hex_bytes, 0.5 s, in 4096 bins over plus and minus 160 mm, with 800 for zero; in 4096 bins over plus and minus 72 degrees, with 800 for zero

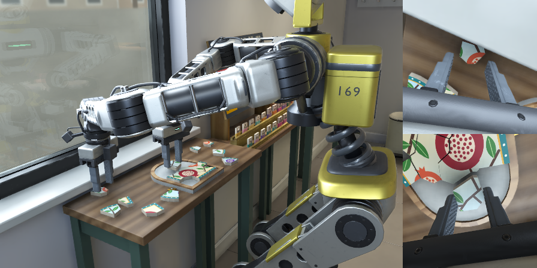R -98 443 1067, 0 100 1, -65 0 -76, 38. L -281 453 944, 0 100 0, 38 0 93, 46. Base. Camera 488, -1 32 95, 100 3 0

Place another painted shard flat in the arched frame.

8277F6892800800800B1D85781589A800800800943800800800
